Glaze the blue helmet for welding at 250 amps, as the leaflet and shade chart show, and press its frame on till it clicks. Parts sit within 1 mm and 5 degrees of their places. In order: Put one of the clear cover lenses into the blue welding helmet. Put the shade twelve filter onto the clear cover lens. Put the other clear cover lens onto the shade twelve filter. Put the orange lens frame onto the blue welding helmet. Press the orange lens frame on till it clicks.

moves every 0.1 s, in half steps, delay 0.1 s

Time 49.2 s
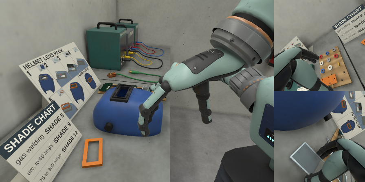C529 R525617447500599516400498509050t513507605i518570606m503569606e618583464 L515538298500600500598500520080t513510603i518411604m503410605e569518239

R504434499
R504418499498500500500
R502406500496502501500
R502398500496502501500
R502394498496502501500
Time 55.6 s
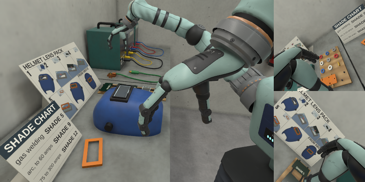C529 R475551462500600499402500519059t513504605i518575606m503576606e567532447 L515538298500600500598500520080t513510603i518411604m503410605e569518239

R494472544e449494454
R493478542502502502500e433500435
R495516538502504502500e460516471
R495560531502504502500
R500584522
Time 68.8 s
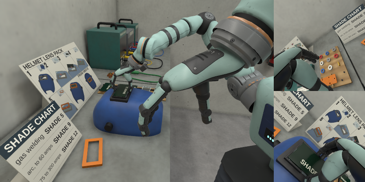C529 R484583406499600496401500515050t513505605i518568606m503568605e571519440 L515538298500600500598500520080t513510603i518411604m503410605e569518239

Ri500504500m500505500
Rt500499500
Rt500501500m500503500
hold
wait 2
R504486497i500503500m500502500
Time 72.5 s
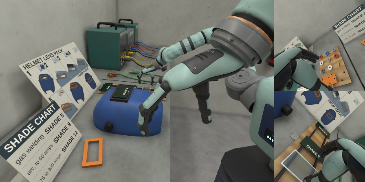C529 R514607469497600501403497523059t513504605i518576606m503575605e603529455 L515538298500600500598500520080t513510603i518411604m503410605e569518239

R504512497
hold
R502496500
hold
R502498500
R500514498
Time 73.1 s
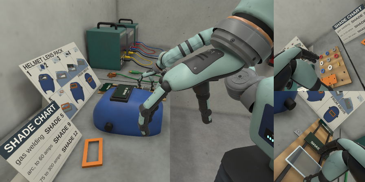C529 R514611469497600501403497523059t513504605i518576606m503575605e601529456 L515538298500600500598500520080t513510603i518411604m503410605e569518239

R500528498
R500524498
R502514500
R504506499
hold
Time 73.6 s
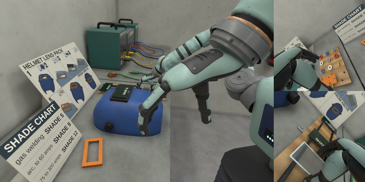C529 R514617469497600501403497523059t513504605i518576606m503575605e597531456 L515538298500600500598500520080t513510603i518411604m503410605e569518239

hold
hold
R500496498t500501500i500499500m500497501
Rt500504500i500497500m500495501
Rm500495500
Rt500504500i500497500m500495500
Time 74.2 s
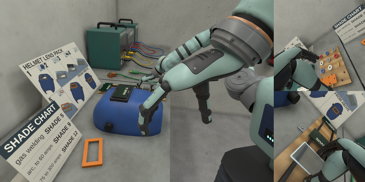C529 R514617469497600501403497523057t513505605i518575606m503573606e597531457 L515538298500600500598500520080t513510603i518411604m503410605e569518239

Rt500503500i500497500m500495500
Rt500503500i500497500m500495500
Rt500499500i500496500m500500499
hold
Ri500496500
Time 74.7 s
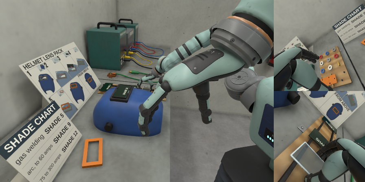C529 R514617469497600501403497523049t513507605i518570606m503568606e597531457 L515538298500600500598500520080t513510603i518411604m503410605e569518239

Ri500495500
R502494498t500501500i500499500
R502490498t500503500
R502482498m500499501
R502468498
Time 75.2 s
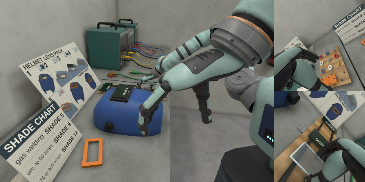C529 R513617469497600501403497523050t513506605i518568606m503569605e597531456 L515538298500600500598500520080t513510603i518411604m503410605e569518239

R502454498m500499500
R501436494i500498500
R498420486500498500500
R488416468500496500500
R481420451498496500500e508496499
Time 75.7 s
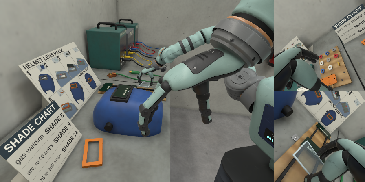C529 R513603468497600501403497523049t513507605i518568606m503568605e603527455 L515538298500600500598500520080t513510603i518411604m503410605e569518239

R474428438498496500500e496500501
R469436428500496500500
R466444423500494500500
R465448421500494500500
R467454417500494500500
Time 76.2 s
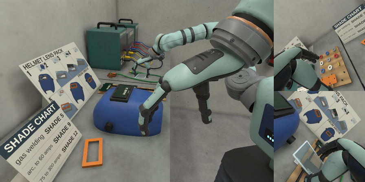C529 R505584451497600501402497519049t513507605i518568606m503568605e602526454 L515538298500600500598500520080t513510603i518411604m503410605e569518239

R466460415
R464472413498496502500
R462482411498494502500
R461494409
R462504411
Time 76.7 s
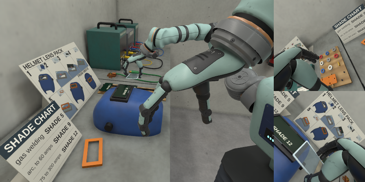C529 R494576427497600501401497514049t513507605i518568606m503568605e586532456 L515538298500600500598500520080t513510603i518411604m503410605e569518239

R467508421500498502500
R476508435
R483506452e447532485
R490504467
R497500484
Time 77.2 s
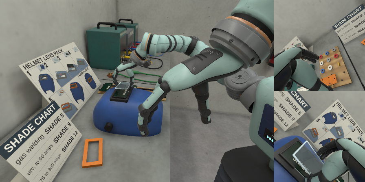C529 R485578408497600500401497513049t513507605i518568606m503568605e566546455 L515538298500600500598500520080t513510603i518411604m503410605e569518239

R501498496
hold
hold
R503496495510500500500
R503496493520502498500
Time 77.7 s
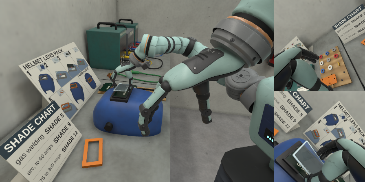C529 R485579406496600501401496513049t513507605i518568606m503568605e564547454 L515538298500600500598500520080t513510603i518411604m503410605e569518239

R501496494524504498500
R501496494522504500500
R503496495514502499500
hold
hold
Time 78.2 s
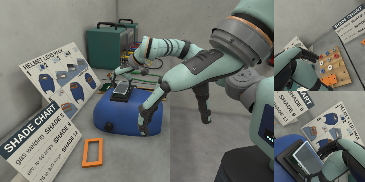C529 R485579405498598518401495515049t513507605i518568606m503568605e557549451 L515538298500600500598500520080t513510603i518411604m503410605e569518239

hold
R502506500498500498500
R500518500497502494500
R500516500
R502506498
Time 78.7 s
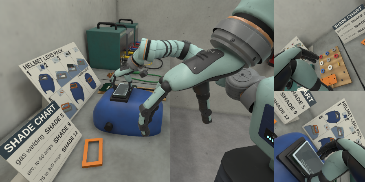C529 R484582406501599517401498516049t513507605i518568606m503568605e557550451 L515538298500600500598500520080t513510603i518411604m503410605e569518239

R504500497
hold
hold
hold
hold
Rt501502500
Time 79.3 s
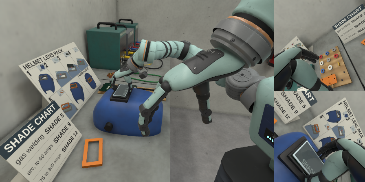C529 R485582406500599517401498516049t513507605i518568606m503568605e557551451 L515538298500600500598500520080t513510603i518411604m503410605e569518239

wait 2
Rt501501500i500499500
Rt499500500i500499500
Rt500499500i500501500m500501500
Rt500498500i500502500m500502500
Rt500497500i500503500m500503500
Rt500497500i500504500m500504500
Rt500496500i500505500
